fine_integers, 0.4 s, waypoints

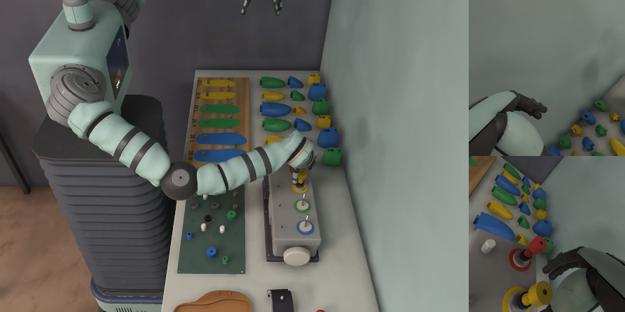R 595 -181 1014, 0 -1 -100, 57 82 0, 63, tips 13 2 105, 20 77 105, 6 77 106. L 471 143 1347, 0 0 -100, -100 0 0, 81, tips 13 10 103, 18 -89 104, 3 -90 105. Base. Camera 411 -997 1873, -1 72 -70, 100 1 0
59488,-18108,101416,9397,29946,-68,6283,1299,163,10488,1956,7673,10547,551,7739,10560,47120,14307,134724,22212,-22194,-18,8060,1269,1029,10332,1784,-8901,10427,344,-8950,10525,0,0,0

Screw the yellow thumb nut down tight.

59474,-18089,101432,9423,29933,-72,3125,1306,1688,10495,1957,5784,10552,550,5718,10568,47146,14372,134698,22213,-22195,3,8060,1269,1029,10332,1784,-8901,10427,344,-8950,10525,-14,4,1
